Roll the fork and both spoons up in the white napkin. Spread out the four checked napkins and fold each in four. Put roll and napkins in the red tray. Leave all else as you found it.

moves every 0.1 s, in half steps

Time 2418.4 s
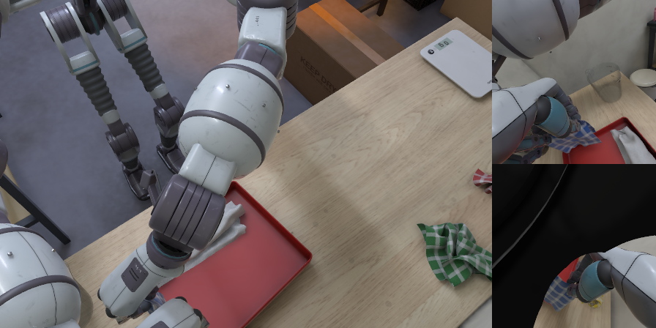C561 R468692272500600500573500568000t522545654i531563655m506566655e382647334 L451692289500600500573500569000t522454654i530435655m510437656e506639412

R476540476 L474540475e466516479
R484552482 L482556482e477524488
R500552498498498502500 L498554498498500502500
R517540516495500506500 L519542516496500504500
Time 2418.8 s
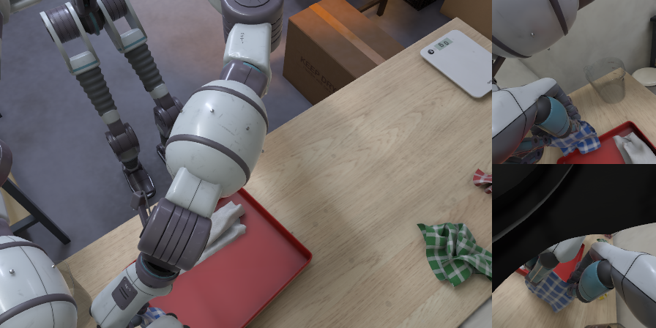C561 R464702268500600500573501569000t522545654i531563655m506566655e383651335 L447702285499600500573501569000t522454654i530435655m510437656e501644409

R535528533493500507500 L539530534493500507500
R546528545491500509500 L546528547491500509500
R548536547491500509500 L548534547491500509500e575532555
R544540542491500507500e502514502 L544544542491500509500e566534550
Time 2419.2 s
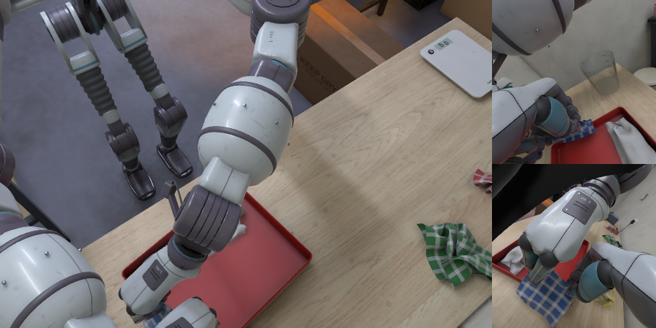C561 R473708276493600494572509568000t522545654i531563655m506566655e382655335 L456708293494600494572508568000t522454654i530435655m510437656e515650419

R533542531493500505500e504512502 L537544534493500507500
R526534525496500504500e506510503 L528536527495500506500
R515522515 L515520515
L505508507500500502500
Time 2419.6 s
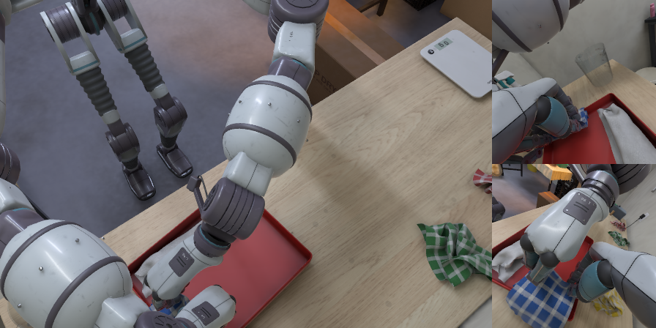C561 R478715281489599490572515568000t522545654i531563655m506566655e383657335 L462715299490599490572514568000t522454654i530435655m510437656e523656426

R500498500
hold
hold
hold
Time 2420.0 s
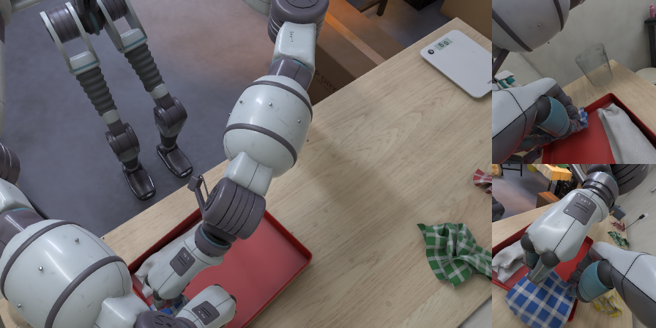C561 R478715282490599490572514568000t522545654i531563655m506566655e383657335 L462715299490599490572514568000t522454654i530435655m510437656e523656426

hold
hold
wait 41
R504508504498500502500 L504506504500500502500
R509516509496500504500 L507514509498500504500
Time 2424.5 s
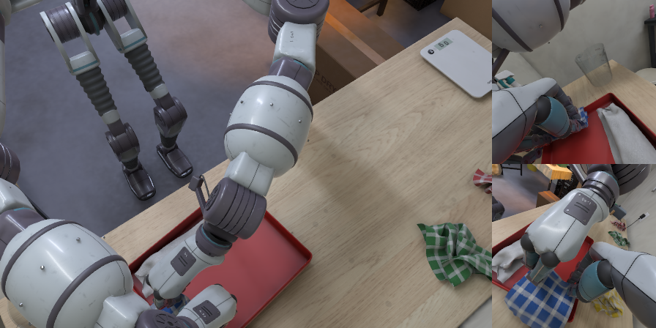C561 R478716282489599490572515568000t522545654i531563655m506566655e383657335 L462716299489599490572515568000t521454654i530435655m510437656e524657426

R515522515495498506500 L513522513495500506500
R518524518495498506500 L519526516493500505500
R518526520493500505500 L522528518493500507500
R520526522493500507500 L520524520493500507500
